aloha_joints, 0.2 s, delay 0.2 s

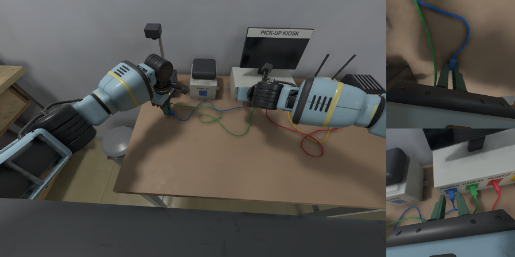R joints 108 37 -101 94 29 -57 -98, 678 -187 82, 76 0 -65, 0 -100 1, 25. L joints 92 14 -64 59 59 -93 107, 625 141 14, 0 1 -100, -93 36 0, 11. Torso joints 402. Base. Head 3 55. Camera 187 4 515, 57 3 -82, 5 -100 0
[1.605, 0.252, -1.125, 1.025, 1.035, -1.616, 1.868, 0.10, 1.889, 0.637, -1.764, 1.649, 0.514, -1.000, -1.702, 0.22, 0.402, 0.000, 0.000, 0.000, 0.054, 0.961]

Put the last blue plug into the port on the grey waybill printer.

[1.606, 0.258, -1.122, 1.042, 1.037, -1.627, 1.876, 0.00, 1.889, 0.642, -1.763, 1.662, 0.512, -0.999, -1.701, 0.22, 0.402, 0.000, 0.000, 0.000, 0.054, 0.961]
